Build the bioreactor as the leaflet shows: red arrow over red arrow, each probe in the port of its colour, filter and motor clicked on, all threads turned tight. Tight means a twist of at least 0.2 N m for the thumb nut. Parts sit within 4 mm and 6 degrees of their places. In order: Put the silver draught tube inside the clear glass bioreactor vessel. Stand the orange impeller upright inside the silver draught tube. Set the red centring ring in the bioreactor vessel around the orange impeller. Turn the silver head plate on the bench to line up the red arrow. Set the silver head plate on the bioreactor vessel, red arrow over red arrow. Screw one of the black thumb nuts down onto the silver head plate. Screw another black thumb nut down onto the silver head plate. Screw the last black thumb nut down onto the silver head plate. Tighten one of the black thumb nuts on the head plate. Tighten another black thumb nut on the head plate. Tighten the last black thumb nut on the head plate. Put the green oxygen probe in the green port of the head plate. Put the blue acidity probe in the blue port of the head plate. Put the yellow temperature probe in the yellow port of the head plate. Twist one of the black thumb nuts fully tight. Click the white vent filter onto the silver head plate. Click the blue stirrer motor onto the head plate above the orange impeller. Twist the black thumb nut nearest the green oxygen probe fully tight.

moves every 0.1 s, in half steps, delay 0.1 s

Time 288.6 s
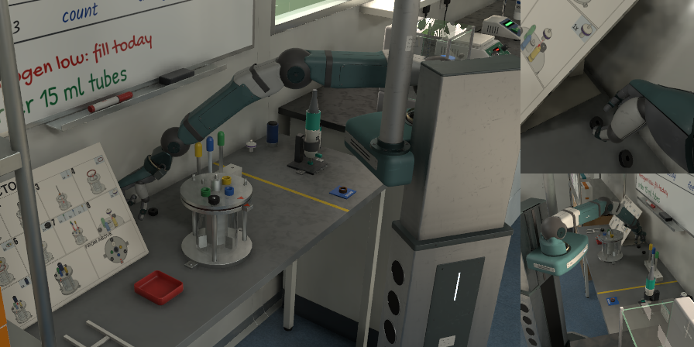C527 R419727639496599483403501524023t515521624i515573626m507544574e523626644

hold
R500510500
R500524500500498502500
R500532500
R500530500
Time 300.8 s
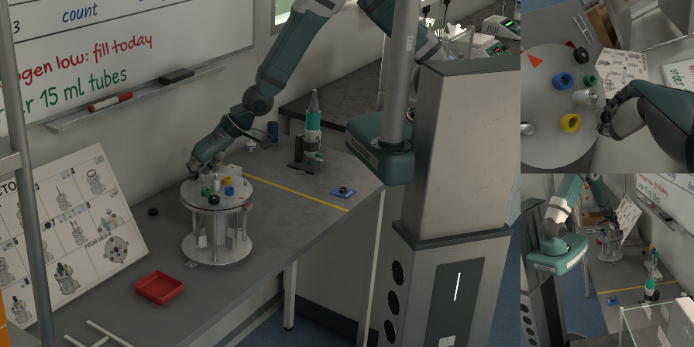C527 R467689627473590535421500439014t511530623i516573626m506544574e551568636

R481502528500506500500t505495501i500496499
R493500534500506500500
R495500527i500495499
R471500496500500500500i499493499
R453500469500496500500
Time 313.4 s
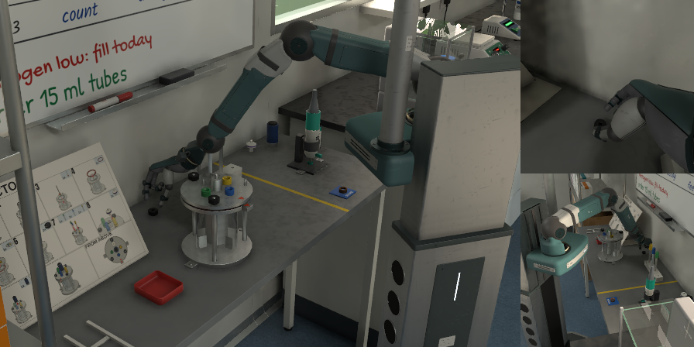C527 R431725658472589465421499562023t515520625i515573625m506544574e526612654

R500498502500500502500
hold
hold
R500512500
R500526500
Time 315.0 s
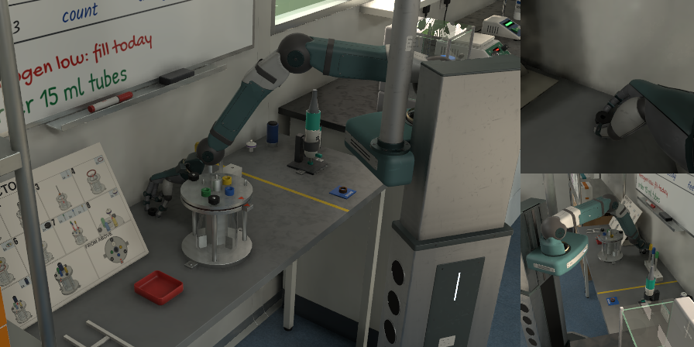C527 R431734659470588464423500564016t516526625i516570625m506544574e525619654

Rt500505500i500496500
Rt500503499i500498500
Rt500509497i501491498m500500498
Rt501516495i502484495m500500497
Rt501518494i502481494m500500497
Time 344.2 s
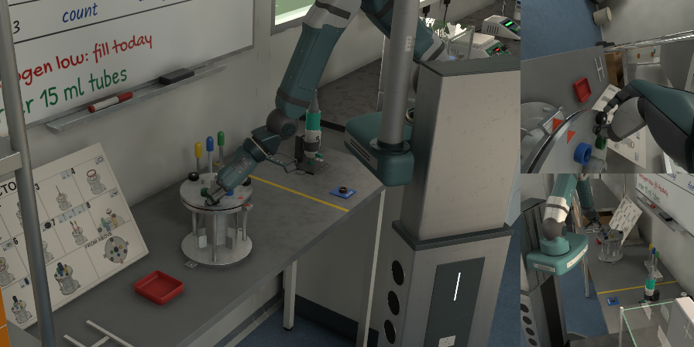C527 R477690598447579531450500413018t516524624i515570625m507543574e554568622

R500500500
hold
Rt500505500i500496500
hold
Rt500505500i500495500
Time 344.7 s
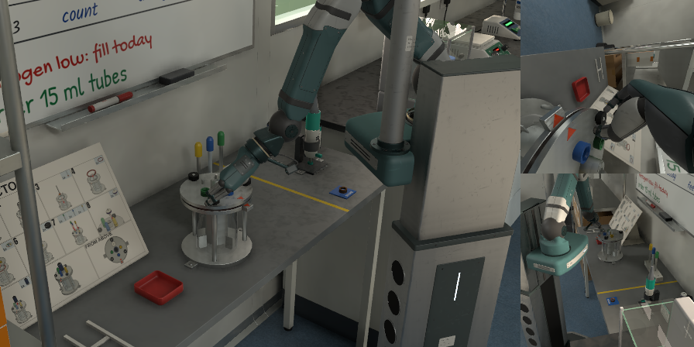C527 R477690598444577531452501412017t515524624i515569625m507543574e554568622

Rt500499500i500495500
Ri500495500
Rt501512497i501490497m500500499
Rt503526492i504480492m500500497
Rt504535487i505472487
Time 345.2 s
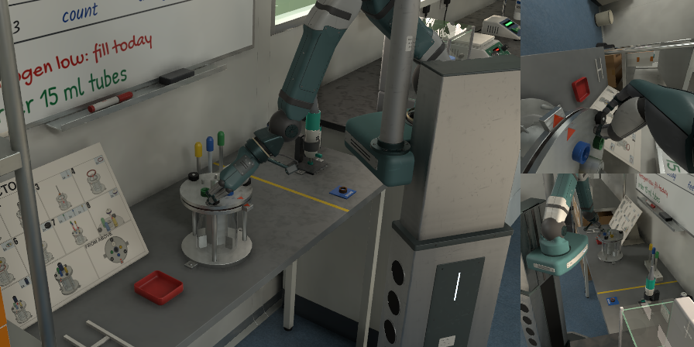C527 R477690598444577531452500412014t515525625i515564626m507543574e554568622

Rm500500497
Ri504472487m500500497
Rm500500497
R504500497500500500500m500500497
hold
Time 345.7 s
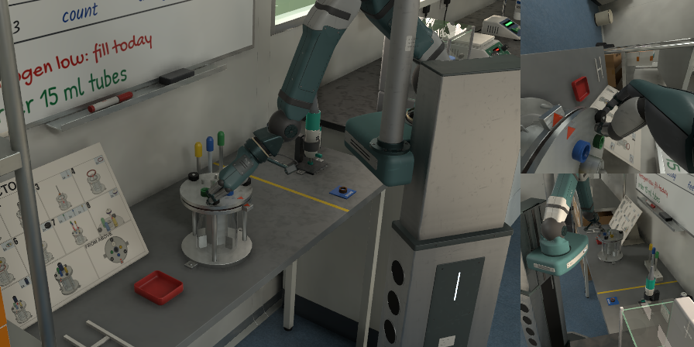C527 R477690598444577531452500412010t514528624i516563625m507543569e554568622

Ri505473488m500500497
R502498500497504495500
R500498500494508489500
R498498500491514484500t506531488i505474489m500500497
R498496500486520478500
R496496501483524477500t506530489i505475490m500501498
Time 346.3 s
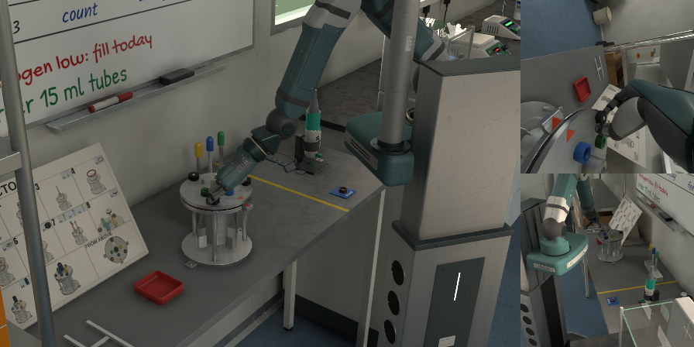C527 R477690598451581531447500415010t513528624i515563625m507543565e554568623

R494496501483526477500
R494498501484526479500
R494498501484524483500t506529489i504476490m500501499
R496498503487522486500i504477491
R496498503490516490500t508528490
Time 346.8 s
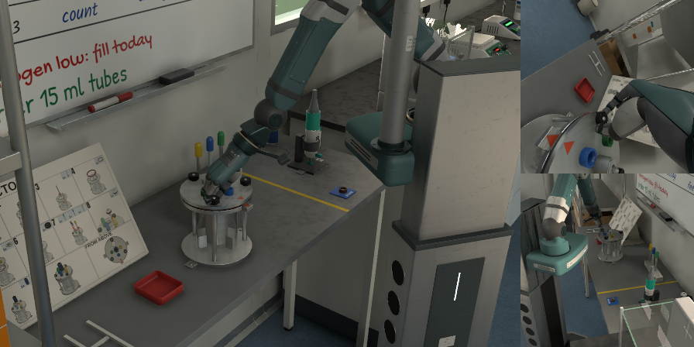C527 R477690598473593526430500428011t512528624i515562625m507544563e555567624

R498498502495510495500i504478491
R498500502498504498500
hold
hold
Rt510529490
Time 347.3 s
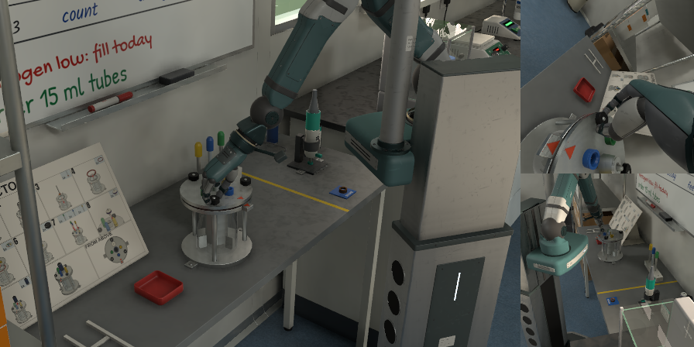C527 R476690598479595523425500434011t511528624i515562624m507545562e554567624

hold
hold
R499500504
hold
Rt511529489i504479492
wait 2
Rt514528489
Rt516528489
hold
Rt513527489
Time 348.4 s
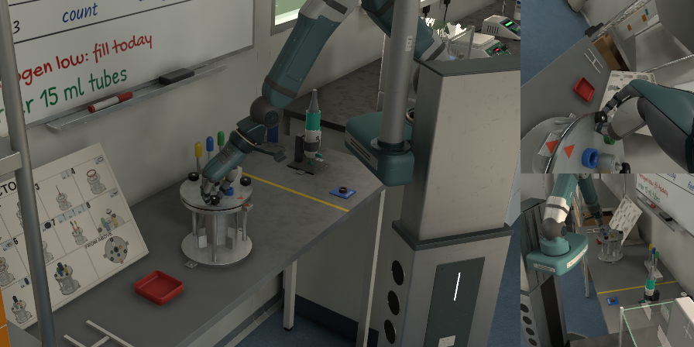C527 R476690598479595523425500434011t517528624i518562625m507545562e554567625

hold
hold
hold
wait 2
R500502502497506496500
R498500502493512493500
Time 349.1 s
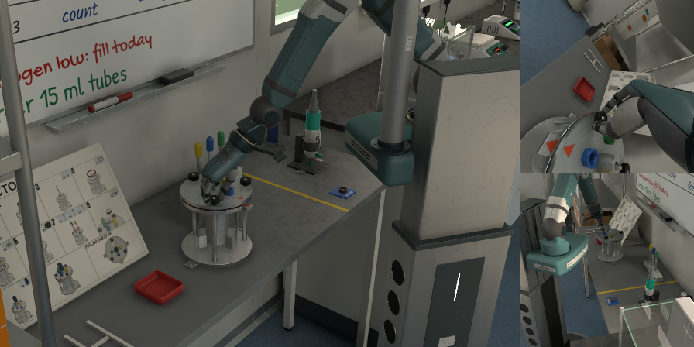C527 R476690598479595523425500434011t520528624i518562625m507545562e555567625

R499500504490516492500
R499500504488518492500
R499500504488518492500
R499500504491516494500
hold
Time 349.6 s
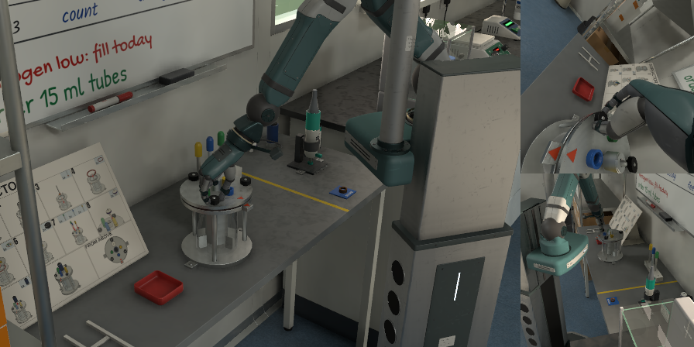C527 R476690599488598518417500444011t520528624i518562625m507545562e554567625

hold
hold
R498500502495506497500
R498500502493512495500
R499500504491516494500
R499500504489518494500
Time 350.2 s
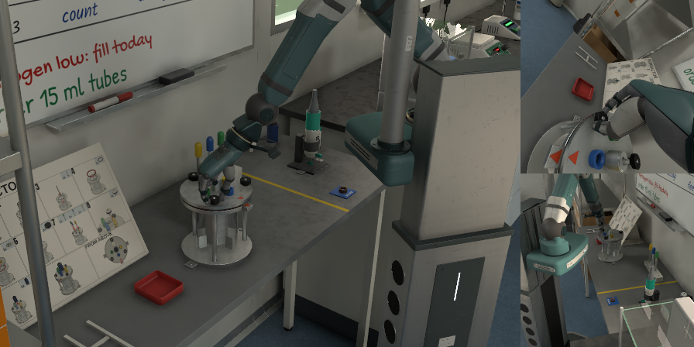C527 R476690599491598515414500448011t520528624i518562625m507545562e554567625

R499500504489518494500
R499500504491514496500
hold
R498500502498504498500
hold
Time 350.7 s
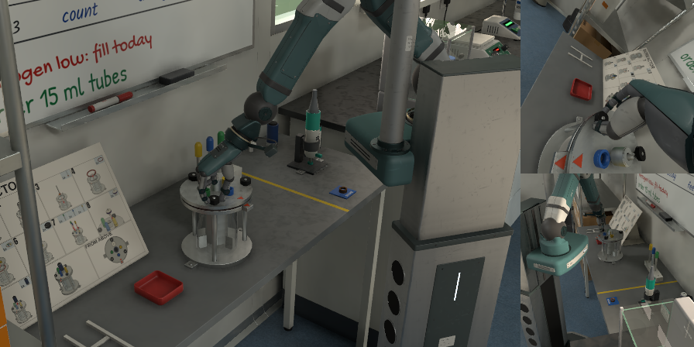C527 R476690599496600509409500458011t520528624i518563625m507545562e554567626

hold
R498500502496506499500
R499500504493512497500
R499500504489516496500
R499500504489518494500
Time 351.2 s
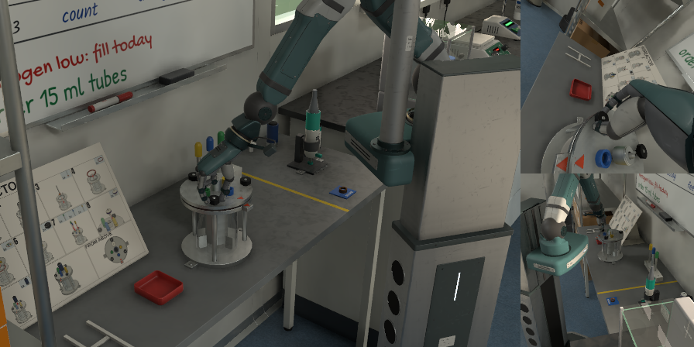C527 R476690599497600506407500462011t519528624i518563625m507545562e554567626

R499500506489518496500
R498500509491516496500t496520492
Rt487510496
R506500509498504498500t486498502i501485494
R506500511t486496502i501487494
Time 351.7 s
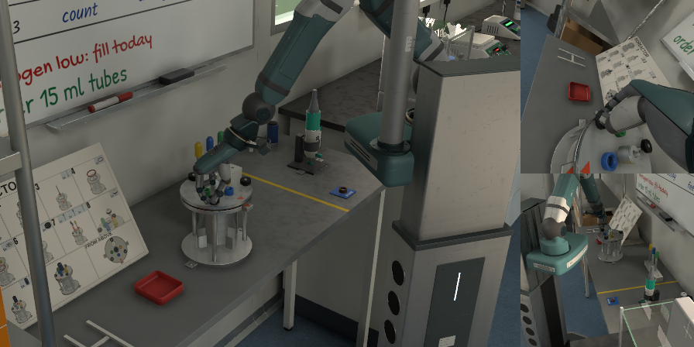C527 R476690598500600499404500473000t530547617i518558624m507545562e553567626

Rt486495503i501488495
R505498513t491509496i503483493
R505490513
R505482513
R504470511
R504464509
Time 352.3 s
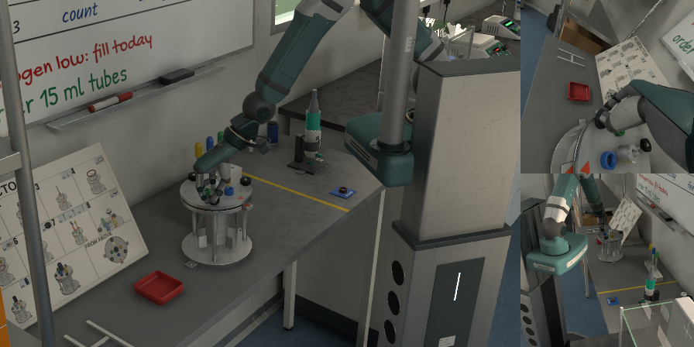C527 R476690598501600499404500473000t531549617i520559624m507545562e554567626

R506476501t498505497
R501492496t498506497
R499500496
R500500500
hold
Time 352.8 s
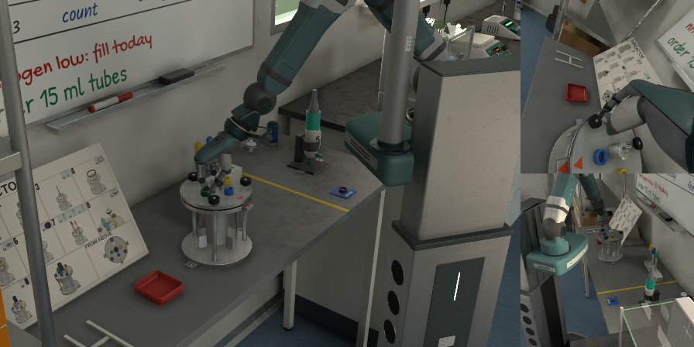C527 R476685599501600498404500474000t526550617i520555623m507545562e557564628

hold
hold
hold
hold
Rt491477507i496515502m499499511
Ri496517503
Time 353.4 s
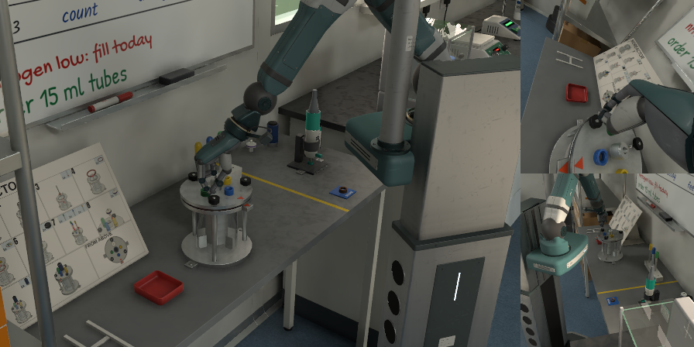C527 R476685599501600498404500473000t526550617i520554623m507545562e557564627

Rt491477506
Rt495486502m500500502
Ri499502500m500500502
Rt499496501
hold
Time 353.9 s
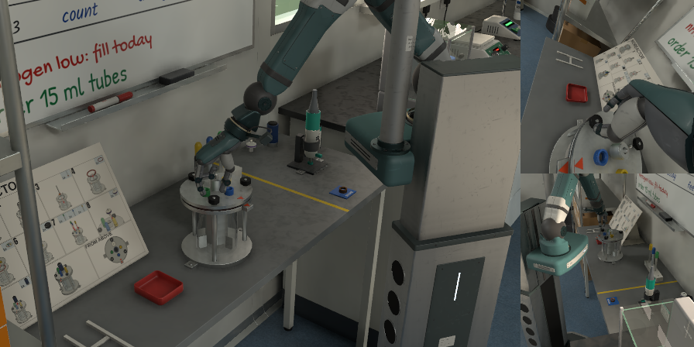C527 R476685599501600498404500473018t516524623i516571626m506544573e557564627

hold
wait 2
R501500496509486504500
R503500493520470506500
R503502493527460511500
R503502493527458513500
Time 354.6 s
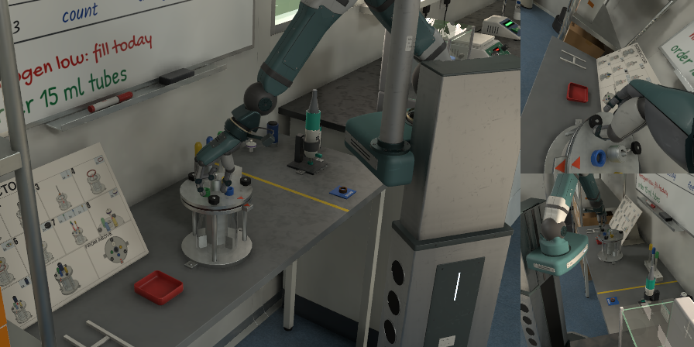C527 R476685599498600505407500464020t515523624i515571626m506544574e557564627

R505502495526458517500
R507502495526458519500
R507502496527458521500
R505504497525460524500
R507506496524462528500
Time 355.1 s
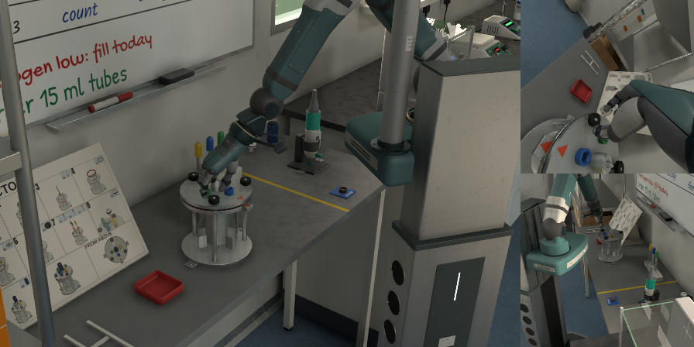C527 R476685598478594524426500432020t515523624i515571626m506544574e558564625

R507506496524464530500
R508504498522468530500
R508508500518474529500
R506522501512484518500
R502532500
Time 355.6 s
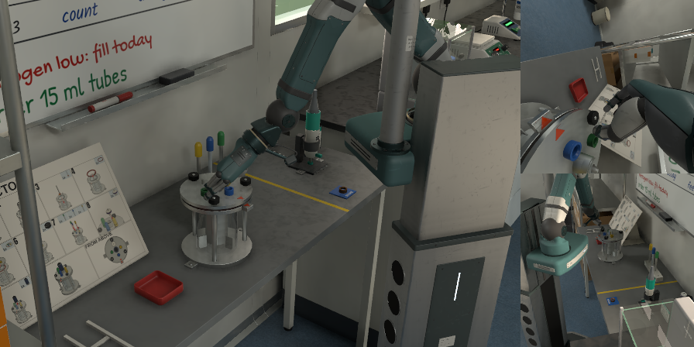C527 R477686598450581531448500415020t515523624i515571626m506544574e557565624

R498524498500498502500
R500510500
Rt500501500
hold
Rt500506500i500494500
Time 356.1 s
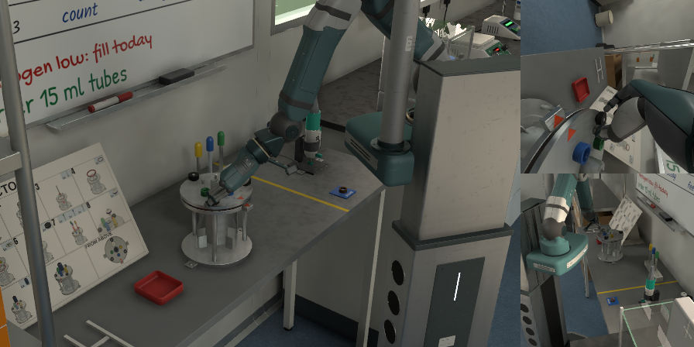C527 R477690598443576531452500412020t515523624i515571626m506544574e554568622

Rt500510500
R500500500t500506500i500494500
Rt500498500i500494500
Rt501508498i501491498m500500499
Rt502521493i503479492m500500497
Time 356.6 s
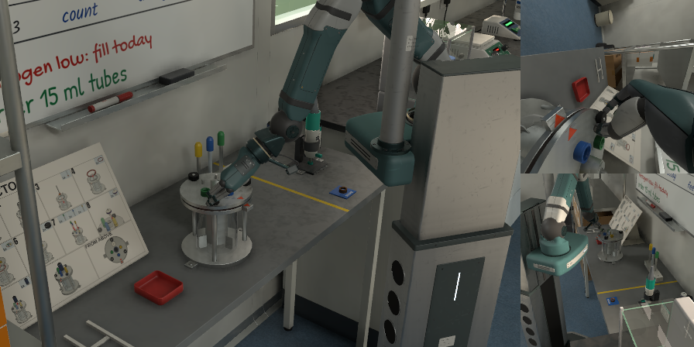C527 R477690598444577531452500412014t515526625i515566626m506544574e554568622

Rt503529490i504476489
Rt502521494i503484494m500500497
Rt502517495i502488496m500500497
Rt503521494i503485495m500500497
Rt503524492i502481493m500500497
Rt503528490i503476490m500500497
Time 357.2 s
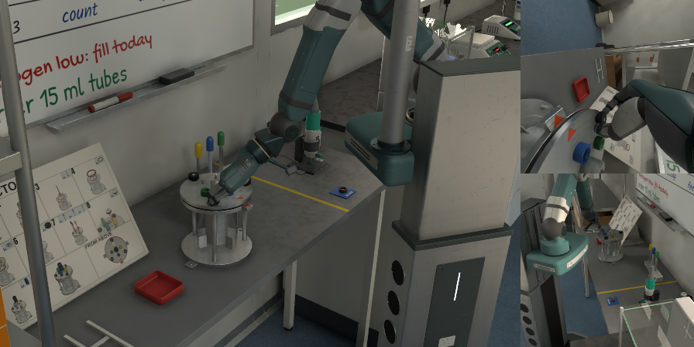C527 R477691598443577531452500412012t515527624i516563625m506544569e554568622

R498498500497504495500t504531488i504474488m500500497
R496496501494510489500t504533487i505473488m500500497
R494496501488516482500t505532487m500500497
R495496503486520478500m500500497
R495496503485524476500t506531488m500501498
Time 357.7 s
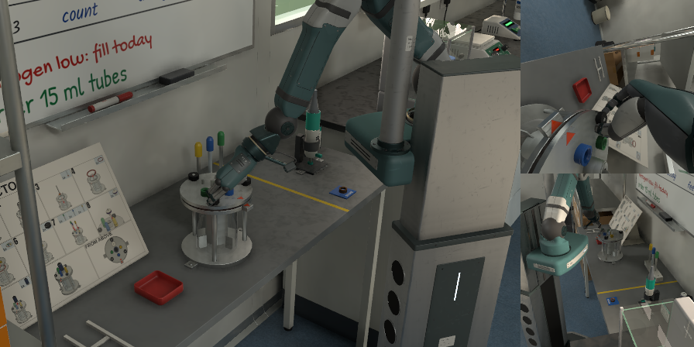C527 R477691598451582530447500415011t514527624i517562625m506544565e554568623

R495496503483526477500
R495496503484526479500i503475489m500501499
R495496505484526483500t508530489
R495496505487522486500t509530489i503476490
R495496505490518490500t509529489i504477491
